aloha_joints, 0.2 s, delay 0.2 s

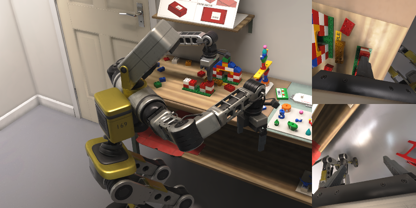R joints 25 118 -10 108 119 -98 12, 292 -447 159, 0 0 -100, 0 -100 0, 110. L joints 102 26 -85 86 -79 101 2, 470 92 97, 0 0 -100, -86 -50 0, 0. Torso joints 215. Base. Camera -455 -1324 1074, 34 76 -55, 89 -45 -8
[1.785, 0.446, -1.489, 1.504, -1.386, 1.755, 0.041, 0.00, 0.443, 2.057, -0.181, 1.891, 2.085, -1.702, 0.201, 1.00, 0.215, 0.000, 0.000, 0.000]

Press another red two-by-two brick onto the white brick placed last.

[1.759, 0.452, -1.501, 1.518, -1.406, 1.731, 0.043, 0.01, 0.439, 2.056, -0.178, 1.890, 2.085, -1.702, 0.202, 1.00, 0.215, 0.000, 0.000, 0.000]
